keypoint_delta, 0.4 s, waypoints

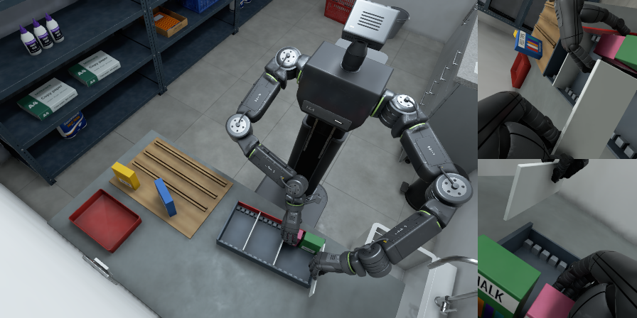R 277 1040 374, 26 96 -10, -35 0 -94, 48, tips 12 9 105, 18 69 106, 3 70 105, -11 70 102, -23 72 92. L 310 956 223, -17 94 -30, 86 -1 -52, 0, tips 13 -32 105, 18 -44 106, 3 -44 106, -10 -41 103, -23 -40 92. Base. Camera 1121, 5 83 56, 100 -6 0

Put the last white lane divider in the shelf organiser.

R500475501501501504498501495t500500500i500500500m501500500r500500500 L500500500t499487496i499509496m500500500r500503499l500500500
